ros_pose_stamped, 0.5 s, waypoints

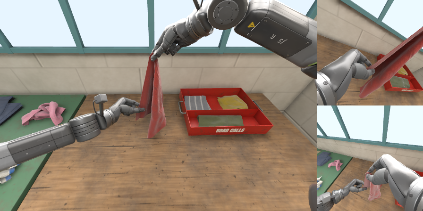R 502 -72 1221, 2 67 -74, 100 -7 -3, 0, tips 14 40 124, 16 54 126, 7 45 63, -10 43 56, -22 42 51. L 501 -16 1003, 10 -91 -41, -99 -11 0, 0, tips 16 -39 124, 16 -55 125, 6 -44 71, -10 -41 63, -21 -39 57. Base. Head -10 40. Camera 98 -15 1385, 72 -13 -68, -17 -99 1
right_pose: {position: {x: 0.5021, y: -0.0720, z: 1.2215}, orientation: {x: -0.688, y: -0.631, z: -0.251, w: 0.256}}
right_gripper: {position: 0.0000}
right_thumb: {thumb_x: 0.0141, thumb_y: 0.0404, thumb_z: 0.1241}
right_index: {index_x: 0.0164, index_y: 0.0542, index_z: 0.1255}
right_middle: {middle_x: 0.0066, middle_y: 0.0448, middle_z: 0.0627}
right_ring: {ring_x: -0.0105, ring_y: 0.0432, ring_z: 0.0557}
right_little: {little_x: -0.0220, little_y: 0.0416, little_z: 0.0511}
left_pose: {position: {x: 0.5012, y: -0.0156, z: 1.0030}, orientation: {x: 0.624, y: -0.561, z: 0.405, w: 0.363}}
left_gripper: {position: 0.0000}
left_thumb: {thumb_x: 0.0162, thumb_y: -0.0394, thumb_z: 0.1244}
left_index: {index_x: 0.0162, index_y: -0.0550, index_z: 0.1251}
left_middle: {middle_x: 0.0064, middle_y: -0.0435, middle_z: 0.0707}
left_ring: {ring_x: -0.0096, ring_y: -0.0411, ring_z: 0.0629}
left_little: {little_x: -0.0212, little_y: -0.0392, little_z: 0.0571}
base: {forward: 0.0000, left: 0.0000, turn_left: 0.000}
head: {pan: -0.173, tilt: 0.700}

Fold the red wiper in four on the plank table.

right_pose: {position: {x: 0.5032, y: -0.0762, z: 1.2087}, orientation: {x: -0.674, y: -0.635, z: -0.271, w: 0.263}}
right_thumb: {thumb_x: 0.0173, thumb_y: 0.0614, thumb_z: 0.1155}
right_index: {index_x: 0.0203, index_y: 0.0337, index_z: 0.1164}
right_middle: {middle_x: 0.0066, middle_y: 0.0448, middle_z: 0.0625}
right_ring: {ring_x: -0.0107, ring_y: 0.0435, ring_z: 0.0555}
right_little: {little_x: -0.0212, little_y: 0.0408, little_z: 0.0518}
left_pose: {position: {x: 0.5031, y: 0.0179, z: 1.0011}, orientation: {x: 0.636, y: -0.588, z: 0.366, w: 0.340}}
left_thumb: {thumb_x: 0.0154, thumb_y: -0.0408, thumb_z: 0.1239}
left_index: {index_x: 0.0162, index_y: -0.0529, index_z: 0.1242}
left_middle: {middle_x: 0.0064, middle_y: -0.0436, middle_z: 0.0703}
left_ring: {ring_x: -0.0096, ring_y: -0.0412, ring_z: 0.0630}
left_little: {little_x: -0.0209, little_y: -0.0391, little_z: 0.0572}
